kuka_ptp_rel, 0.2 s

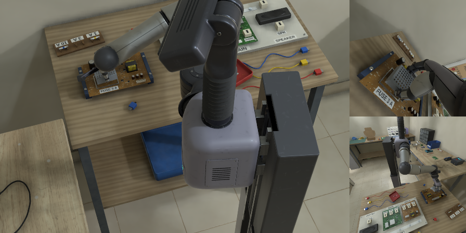R joints 89 99 70 121 39 86 -73, 345 -462 65, -4 -9 -99, 24 -97 8, 45, tips 13 9 105, 20 66 105, 6 66 105, -8 35 48. Torso joints 825. Base. Camera 161 721 1365, -2 -61 -80, -100 5 -2

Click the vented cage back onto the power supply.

PTP_REL {A1 -0.34, A2 -0.51, A3 -0.75, A4 -0.37, A5 -0.45, A6 -0.58, A7 0.90}
GRIP(29.7)
SET_ring({ring_x 0.0, ring_y 0.9, ring_z -0.8})
